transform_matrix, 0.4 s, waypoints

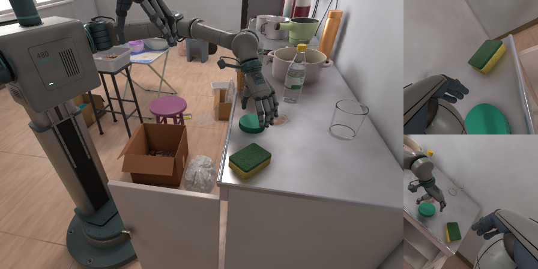R 559 0 1188, 0 0 -100, 90 45 0, 93, tips 15 -10 122, 21 103 119, 4 105 123, -13 105 119, -28 101 98. L 711 258 908, 0 1 -100, -81 58 0, 93, tips 16 12 120, 21 -107 117, 4 -109 121, -13 -109 117, -28 -105 96. Camera 940 -356 1317, -46 65 -60, 83 56 -3
right matrix: -0.446 0.895 0.002 0.559 0.895 0.446 0.002 0.000 0.001 0.002 -1.000 1.188; gripper: 0.093; thumb: 0.015 -0.010 0.122; index: 0.021 0.103 0.119; middle: 0.004 0.105 0.123; ring: -0.013 0.105 0.119; little: -0.028 0.101 0.098
left matrix: -0.583 -0.812 0.004 0.711 -0.812 0.583 0.008 0.258 -0.009 0.001 -1.000 0.908; gripper: 0.093; thumb: 0.016 0.012 0.120; index: 0.021 -0.107 0.117; middle: 0.004 -0.109 0.121; ring: -0.013 -0.109 0.117; little: -0.028 -0.105 0.096

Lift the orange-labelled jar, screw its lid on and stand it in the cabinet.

right matrix: -0.445 0.895 0.001 0.560 0.895 0.445 0.001 0.000 0.001 0.001 -1.000 1.187
left matrix: -0.584 -0.812 0.001 0.698 -0.812 0.584 0.006 0.269 -0.005 0.003 -1.000 0.883; thumb: 0.015 0.013 0.120
